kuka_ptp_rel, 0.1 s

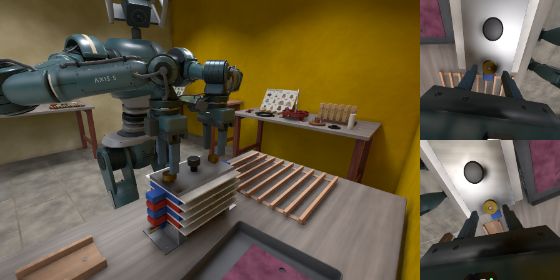R joints 74 48 -71 100 81 -99 -26, 472 -233 199, -1 0 -100, 97 -24 -1, 54. L joints 81 -3 -80 66 78 -96 -37, 488 -75 197, -1 -1 -100, -97 24 0, 54. Torso joints 467. Base. Camera 828 -519 406, -59 74 -31, 78 63 2

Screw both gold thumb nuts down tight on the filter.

R: PTP_REL {A1 0.77, A2 1.84, A3 1.03, A4 1.75, A5 1.43, A6 -1.37, A7 0.03}
L: PTP_REL {A1 0.63, A2 2.10, A3 1.04, A4 3.67, A5 0.86, A6 -1.62, A7 1.49}
